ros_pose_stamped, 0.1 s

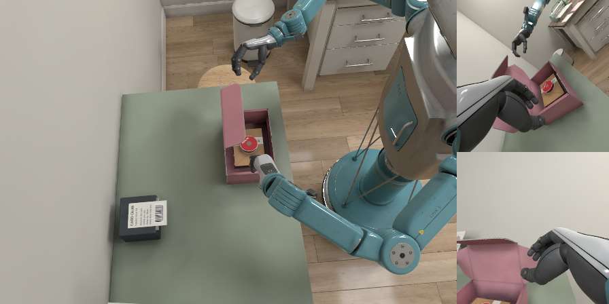R 612 -120 205, 34 78 -53, 92 -14 37, 28, tips 15 26 124, 21 69 125, 4 69 125. L 587 203 149, 20 -13 -97, -24 95 -18, 28, tips 15 -26 124, 21 -69 126, 4 -68 125. Base. Camera 646 623 1143, 3 -45 -89, -100 2 -4
right_pose: {position: {x: 0.6118, y: -0.1203, z: 0.2046}, orientation: {x: -0.604, y: -0.632, z: -0.456, w: 0.167}}
right_gripper: {position: 0.0281}
right_thumb: {thumb_x: 0.0148, thumb_y: 0.0255, thumb_z: 0.1240}
right_index: {index_x: 0.0213, index_y: 0.0686, index_z: 0.1254}
right_middle: {middle_x: 0.0037, middle_y: 0.0687, middle_z: 0.1250}
left_pose: {position: {x: 0.5872, y: 0.2033, z: 0.1489}, orientation: {x: -0.131, y: 0.984, z: -0.079, w: 0.089}}
left_gripper: {position: 0.0280}
left_thumb: {thumb_x: 0.0153, thumb_y: -0.0255, thumb_z: 0.1244}
left_index: {index_x: 0.0211, index_y: -0.0687, index_z: 0.1257}
left_middle: {middle_x: 0.0040, middle_y: -0.0684, middle_z: 0.1253}
base: {forward: 0.0000, left: 0.0000, turn_left: 0.000}

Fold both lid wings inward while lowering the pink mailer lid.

right_pose: {position: {x: 0.6328, y: -0.1311, z: 0.2044}, orientation: {x: -0.617, y: -0.600, z: -0.450, w: 0.237}}
right_thumb: {thumb_x: 0.0147, thumb_y: 0.0254, thumb_z: 0.1240}
right_index: {index_x: 0.0214, index_y: 0.0680, index_z: 0.1254}
right_middle: {middle_x: 0.0037, middle_y: 0.0689, middle_z: 0.1251}
left_pose: {position: {x: 0.5947, y: 0.2078, z: 0.1549}, orientation: {x: -0.189, y: 0.973, z: -0.118, w: 0.051}}
left_gripper: {position: 0.0278}
left_thumb: {thumb_x: 0.0155, thumb_y: -0.0253, thumb_z: 0.1244}
left_index: {index_x: 0.0211, index_y: -0.0688, index_z: 0.1257}
left_middle: {middle_x: 0.0040, middle_y: -0.0678, middle_z: 0.1254}
base: {forward: 0.0000, left: 0.0001, turn_left: 0.000}
